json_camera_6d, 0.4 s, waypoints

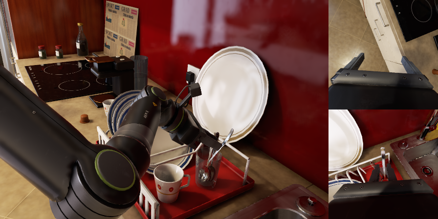R 128 84 716, 77 46 44, 22 46 -86, 21. L -678 -104 1058, 9 59 80, 99 -14 -1, 110. Camera 517, 3 -90 -43
{"right": {"position": [0.128, 0.084, 0.716], "rotation": [0.596, -0.763, -0.250, 0.221, 0.456, -0.862], "gripper": 0.021}, "left": {"position": [-0.678, -0.104, 1.058], "rotation": [-0.108, -0.794, 0.598, 0.990, -0.139, -0.007], "gripper": 0.110}}

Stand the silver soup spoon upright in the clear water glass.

{"right": {"position": [0.119, 0.076, 0.711], "rotation": [0.603, -0.755, -0.259, 0.215, 0.466, -0.858], "gripper": 0.021}, "left": {"position": [-0.678, -0.104, 1.058], "rotation": [-0.108, -0.794, 0.598, 0.990, -0.141, -0.007], "gripper": 0.110}}
